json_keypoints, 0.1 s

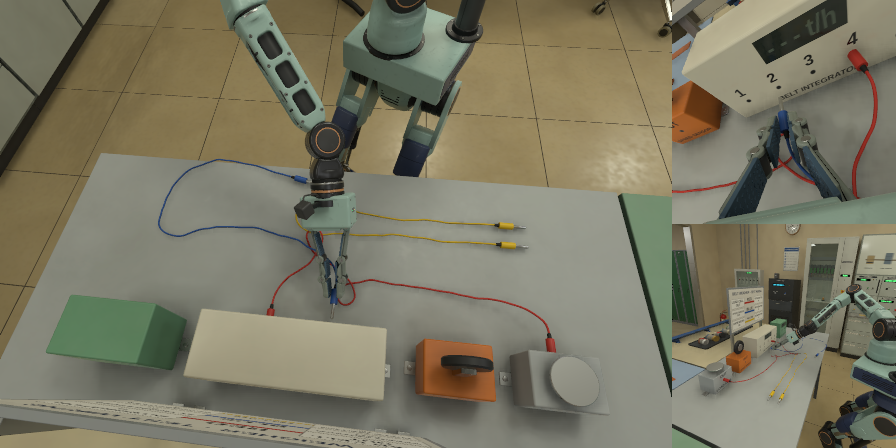R 608 192 60, 65 47 -60, 43 -88 -21, 13. Camera 769 321 754, -36 -26 -90, -54 84 -3
{"arm": {"points": [530.2, 135.7, 132.2, 601.2, 206.1, 63.7, 615.4, 177.1, 56.7]}}

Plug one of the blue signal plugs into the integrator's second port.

{"arm": {"points": [538.1, 138.9, 131.1, 611.8, 203.7, 61.4, 620.6, 185.8, 57.0]}}
